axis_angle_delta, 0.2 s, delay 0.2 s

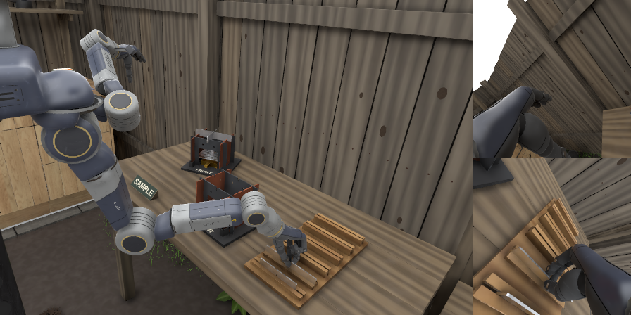R 524 -485 42, 0 -34 -94, 100 0 0, 0, tips 15 40 124, 24 53 126, 6 54 125, -10 40 64, -21 39 58. L 520 337 449, 47 27 -84, -73 -42 -54, 96, tips 15 12 123, 21 -106 124, 4 -106 125, -13 -107 122, -28 -104 102. Base. Camera -112 -864 695, 65 63 -42, 72 -69 6

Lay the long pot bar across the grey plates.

right position: 0.0 0.0 0.5; rotation: -0.06 0.98 0.18 0.1; thumb: 0.1 1.2 -0.4; index: -0.2 -0.7 -0.3; middle: 0.0 -0.4 -0.2; ring: 0.0 0.0 -0.4; little: 0.1 0.1 -0.4
left position: 0.0 0.0 0.0
base: 0.0 0.0 0.0
